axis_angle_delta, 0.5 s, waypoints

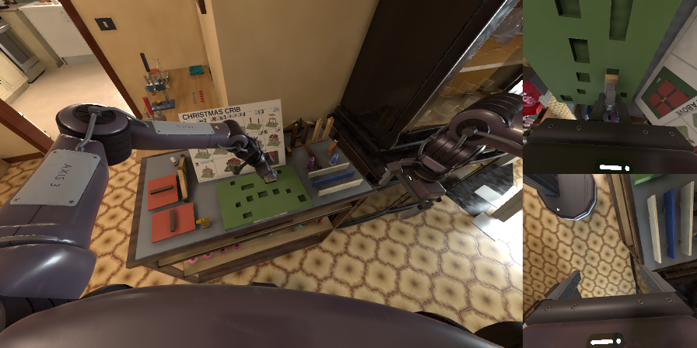R 428 -381 203, 0 0 -100, 98 18 0, 110. L 582 -7 89, 18 -46 -87, 93 37 0, 17. Base. Head 4 52. Camera 132 3 671, 61 5 -79, 7 -100 0

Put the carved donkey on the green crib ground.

right position: 0.0 0.1 0.0; rotation: -0.95 0.28 0.11 0.1
left position: 0.0 0.0 -0.5; rotation: -0.57 -0.76 0.31 0.6; gripper: 0.0
